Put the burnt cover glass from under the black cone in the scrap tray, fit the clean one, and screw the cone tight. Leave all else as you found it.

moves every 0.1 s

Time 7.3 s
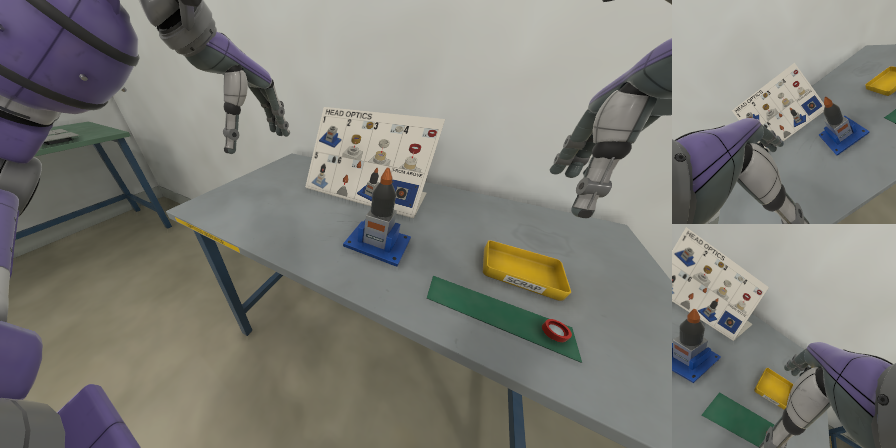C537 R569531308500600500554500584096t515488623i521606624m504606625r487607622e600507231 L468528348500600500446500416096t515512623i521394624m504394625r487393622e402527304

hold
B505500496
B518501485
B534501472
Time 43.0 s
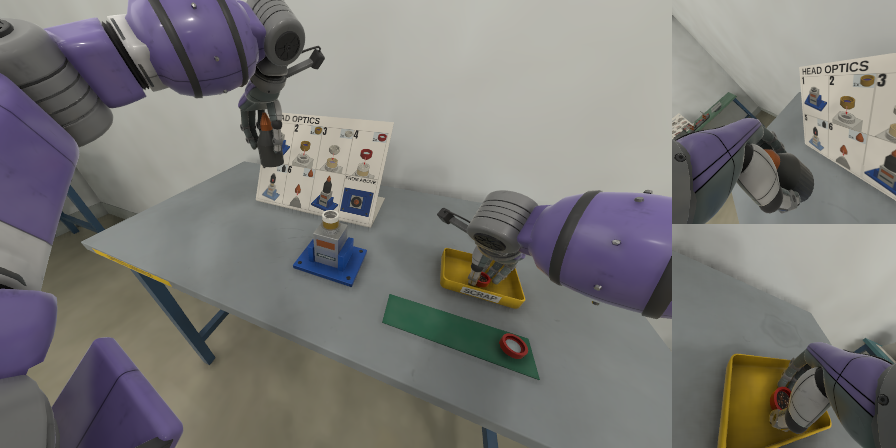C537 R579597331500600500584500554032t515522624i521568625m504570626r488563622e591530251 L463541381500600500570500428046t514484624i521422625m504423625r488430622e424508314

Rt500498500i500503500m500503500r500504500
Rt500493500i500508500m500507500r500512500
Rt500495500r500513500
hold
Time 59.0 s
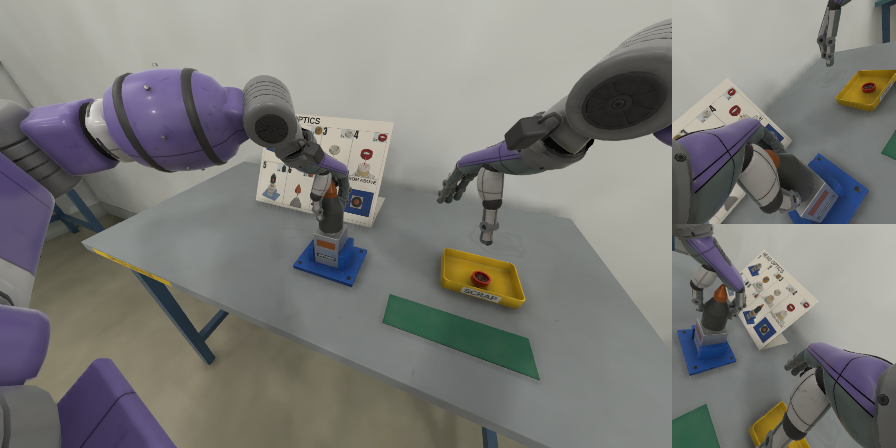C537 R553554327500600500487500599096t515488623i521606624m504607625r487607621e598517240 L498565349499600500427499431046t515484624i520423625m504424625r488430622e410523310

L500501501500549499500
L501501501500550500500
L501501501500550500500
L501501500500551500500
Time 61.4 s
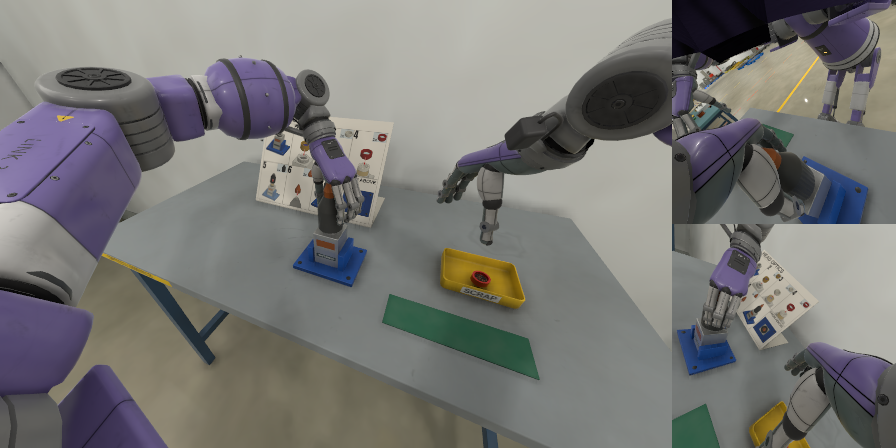C537 R553554327500600500487500599096t515488623i521606624m504607625r487607621e598517240 L498565349499600501435499576066t516494624i521412626m504414625r488413622e436516321

L499499500500444499500
L499499499500445499500
L500499499500447499500
L500500499500448499500
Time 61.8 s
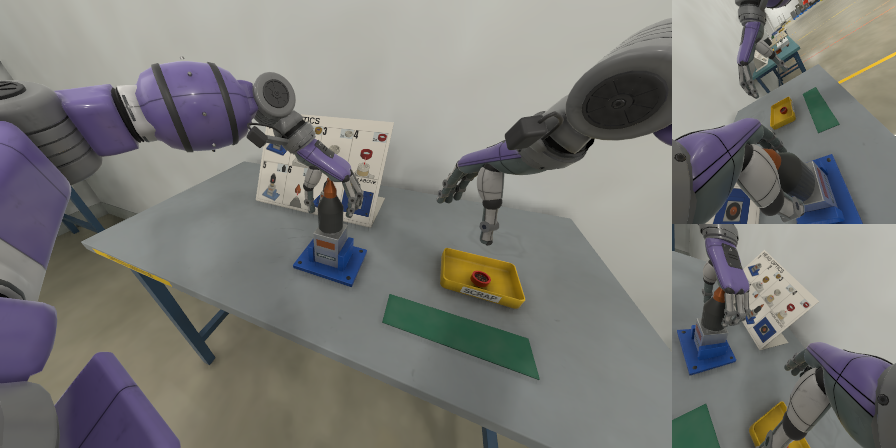C537 R553554327500600500487500599096t515488623i521606624m504607625r487607621e598517240 L498565349499600500400499506065t515493624i521414626m504414625r488413622e416519313

L500500499500452499500
L500500499500454499500e483509490
L500500500501455499500e492514497
L500500500501452500500e499511502
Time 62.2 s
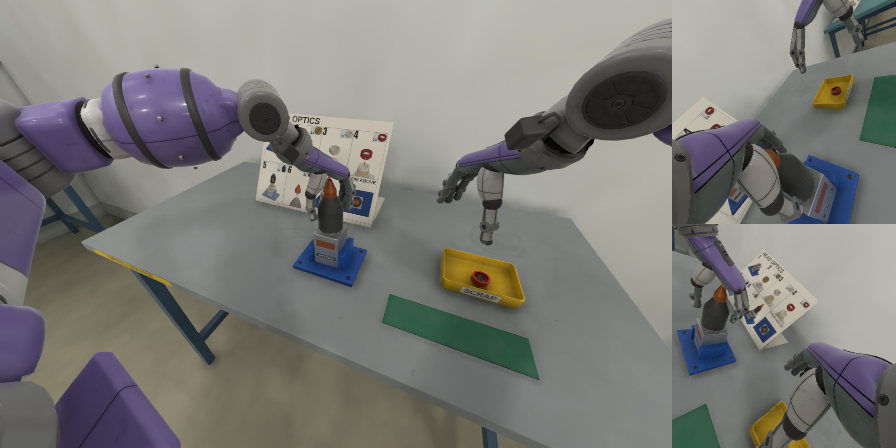C537 R553554327500600500487500599096t515488623i521606624m504607625r487607621e598517240 L498566349499600500420500440065t515493624i521414626m504414625r488413622e408522309

L501499500500450500500
L501500500500448500500
L501500500500446500500
L500500500500445500500e540481518
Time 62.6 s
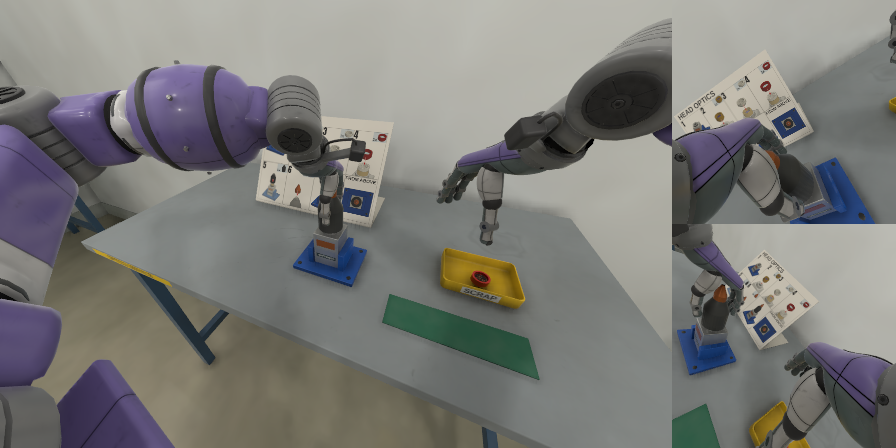C537 R553554327500600500487500599096t515488623i521606624m504607625r487607621e598517240 L498565349501600499484499401065t515493624i521414626m504414625r488413622e416520314

L500500500500446501500
L500500500500445502500e551481516
L500500500500445502500
L500500500500445502500e550484508
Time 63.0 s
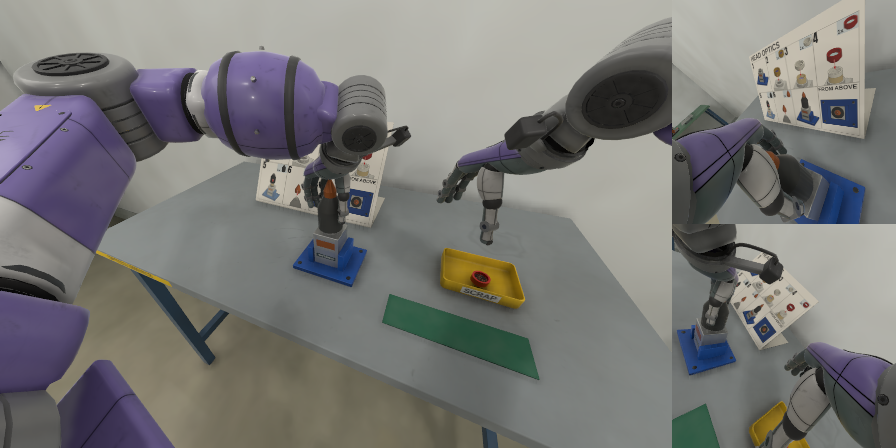C537 R553554327500600500487500599096t515488623i521606624m504607625r487607621e598517240 L498565349501600500561499421065t515493624i521414626m504414625r488413622e436513320

L500501499499445502500e549478502
L500499499499445501500e545478498
L500499499500445501500t500499500r500503500e539485497
L500499500500446501500t500492500i500504500m500502500e533492497
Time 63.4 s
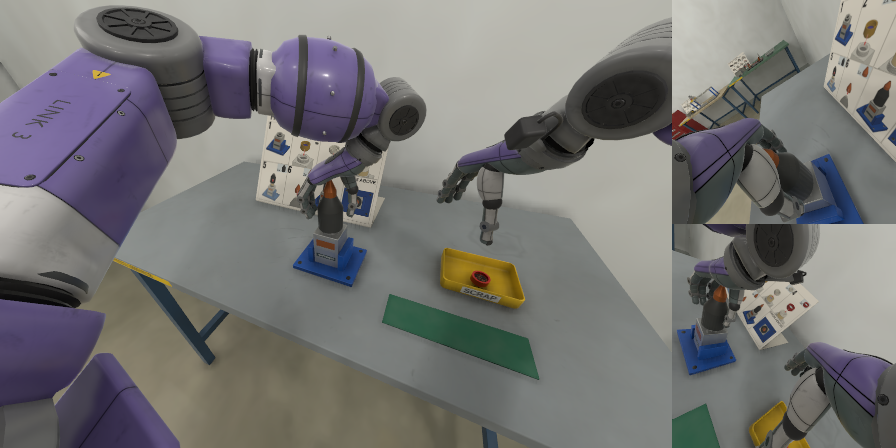C537 R553554327500600500487500599096t515488623i521606624m504607625r487607621e598517240 L498565349500600500599500490064t515493624i521414626m504414625r488414622e454506320

L500499500500455501500t500498500i500501500r500501500
L500499500500475500500t499494500i500506500m500507500r500505500
L500500500500492500500t499496500i500510500m500511500r500510500
Li500506500m500505500r500505500
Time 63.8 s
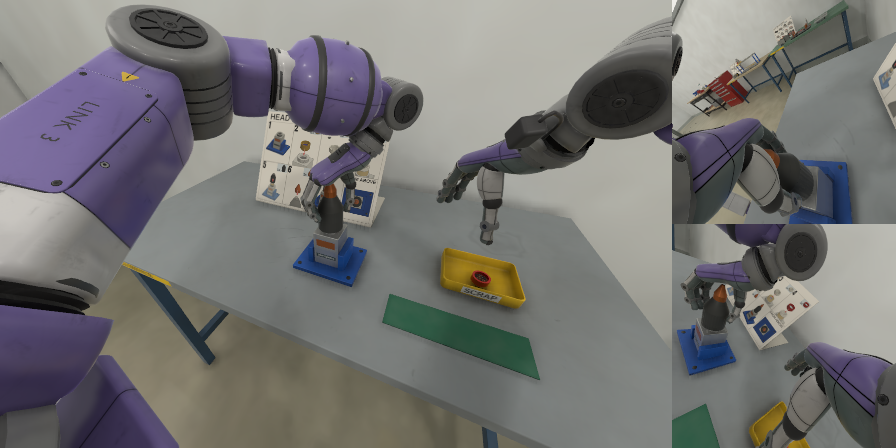C537 R553554327500600500487500599096t515488623i521606624m504607625r487607621e598517240 L498565349500600500597500523050t515486624i521421626m504422626r488422622e460506320

L500500500t500496500i500501500m500502500r500505500
Li500503499m500502499r500505500
Lt501485498i500510499m500506499
Lt502475495i500516497m500509498
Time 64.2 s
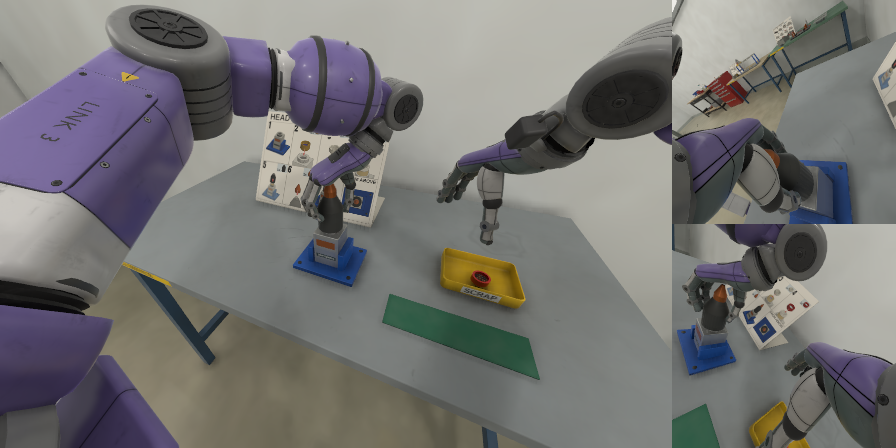C537 R553554327500600500487500599096t515488623i521606624m504607625r487607621e598517240 L498565349500600500598500522047t515484624i521422625m504422625r488427622e460506320

Lt502473494i499517497m500510498
Lt502472493i499519496m500511497r500501500
L500500500500507500500r500502500
L500500500500527500500e491491497
L500500500500546500500
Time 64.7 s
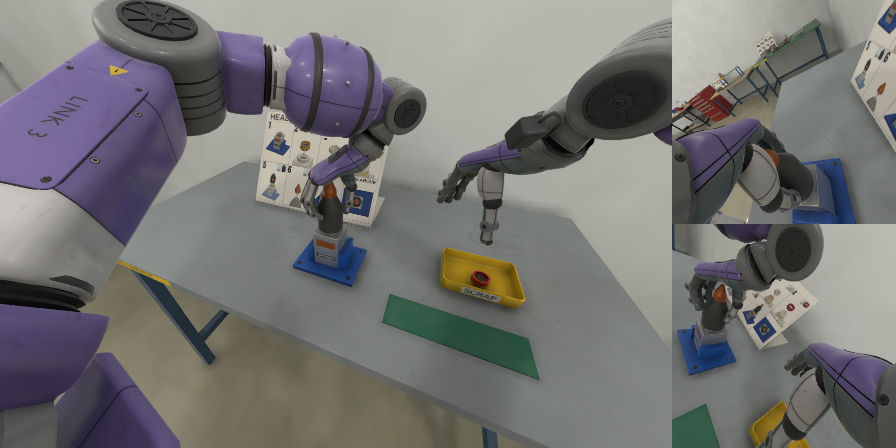C537 R553554327500600500487500599096t515488623i521606624m504607625r487607621e598517240 L498565349500600500600500496046t515483624i521422625m504423625r488429622e459505319

L500500500500554500500
L500500501500555500500e466493495
L500500501500555500500e459502496
L500501500500556500500e451516498
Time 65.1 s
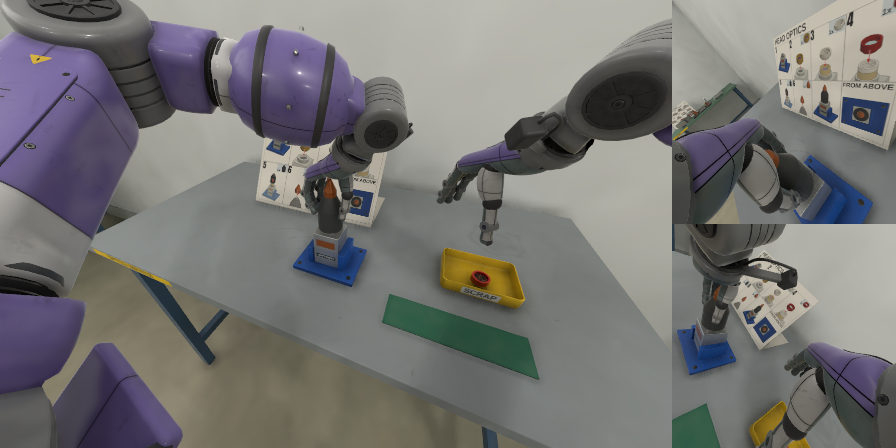C537 R553554327500600500487500599096t515488623i521606624m504607625r487607621e598517240 L498565349500600500565500424046t514484624i521422625m504423625r488429622e444502318

L500501500500555499500t502473494i500517497e447528498
L500500501499554500500e446534495
L500500501500554500500
L500501501500554500500t503474494i499516497m501510498
